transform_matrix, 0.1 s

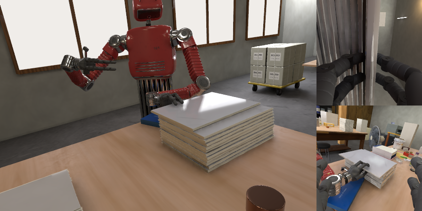R 524 -121 336, 16 98 -7, 97 -15 21, 126, tips 18 -74 147, 18 74 147, -18 74 147, -18 -74 147. L 593 244 134, 71 70 6, -4 -4 100, 11, tips 18 13 146, 18 -14 146, -18 -14 146, -18 14 146. Camera 1534 369 455, -92 -22 -31, -20 98 -9
right matrix: -0.195 0.967 0.164 0.524 0.102 -0.146 0.984 -0.121 0.975 0.209 -0.070 0.336; gripper: 0.126; thumb: 0.018 -0.074 0.147; index: 0.018 0.074 0.147; middle: -0.018 0.074 0.147; ring: -0.018 -0.074 0.147
left matrix: -0.703 -0.042 0.710 0.593 0.711 -0.037 0.702 0.244 -0.003 0.998 0.056 0.134; gripper: 0.011; thumb: 0.018 0.013 0.146; index: 0.018 -0.014 0.146; middle: -0.018 -0.014 0.146; ring: -0.018 0.014 0.146

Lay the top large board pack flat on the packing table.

right matrix: -0.196 0.967 0.164 0.524 0.102 -0.146 0.984 -0.121 0.975 0.210 -0.070 0.336
left matrix: -0.703 -0.042 0.710 0.594 0.711 -0.037 0.702 0.244 -0.004 0.998 0.056 0.150; gripper: 0.000; thumb: 0.018 0.009 0.146; index: 0.018 -0.010 0.146; middle: -0.018 -0.010 0.146; ring: -0.018 0.010 0.146
